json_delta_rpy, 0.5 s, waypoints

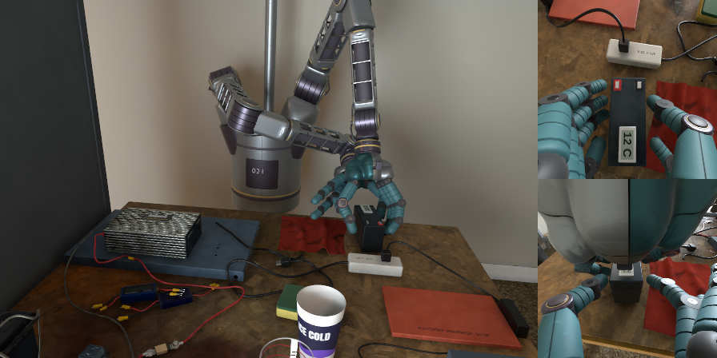R 618 412 73, 91 14 -39, 15 -99 0, 84, tips 0 -57 232, 37 164 206, 0 55 235, -37 161 210. L 706 428 68, 52 8 -85, 15 -99 0, 84, tips 0 57 232, 37 -55 235, 0 -55 235, -37 -55 235. Camera 1877 241 666, -92 -11 -37, -13 99 2

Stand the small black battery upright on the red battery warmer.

{"right": {"position": {"x": 0.3, "y": 0.0, "z": -0.3}, "rotation": {"roll": 0.0, "pitch": 0.1, "yaw": 0.0}, "grip": 0.36, "thumb": {"thumb_x": 0.0, "thumb_y": 5.0, "thumb_z": 0.0}, "index": {"index_x": 0.0, "index_y": -0.1, "index_z": 0.1}, "middle": {"middle_x": 0.0, "middle_y": -6.6, "middle_z": 0.0}, "ring": {"ring_x": 0.0, "ring_y": 4.0, "ring_z": -3.0}}, "left": {"position": {"x": 0.1, "y": 0.1, "z": -0.2}, "rotation": {"roll": 0.1, "pitch": 0.1, "yaw": 0.1}, "grip": 0.36, "thumb": {"thumb_x": 0.0, "thumb_y": -5.0, "thumb_z": 0.0}, "index": {"index_x": 0.0, "index_y": 6.2, "index_z": 0.0}, "middle": {"middle_x": 0.0, "middle_y": 6.2, "middle_z": 0.0}, "ring": {"ring_x": 0.0, "ring_y": 6.2, "ring_z": 0.0}}}
